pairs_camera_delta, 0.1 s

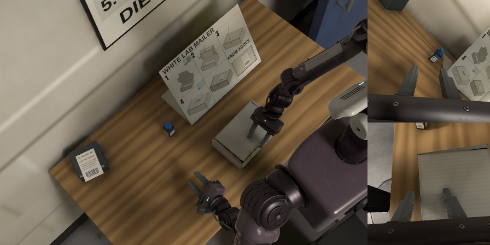R 273 66 1678, -34 75 57, -69 -61 39, 48. L 41 207 1608, -56 -55 61, 42 -83 -37, 36. Base. Camera 2488, -9 -39 -92

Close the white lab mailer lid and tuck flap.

R: position x=+1 y=+5 z=+7 rotation rx=-5.1 ry=+4.8 rz=-1.9 grip=-1 | L: position x=-58 y=+8 z=-5 rotation rx=+4.2 ry=+5.8 rz=-3.4 | base forward=+0 left=+0 turn_left=+0.0
